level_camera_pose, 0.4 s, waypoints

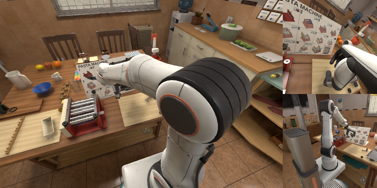R -133 556 547, -1 100 1, 26 0 97, 16, tips 24 40 155, 25 93 157, 9 62 105, -14 57 94, -30 55 85. Base. Head -18 46. Camera 725, 0 72 70, 100 0 0
R467639387499600501526500597016t500500500i500500500m500500500r500500500l500500500 B500500500 E500500

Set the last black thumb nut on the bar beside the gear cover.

R494642382500600501479499598017t500501500 E501500
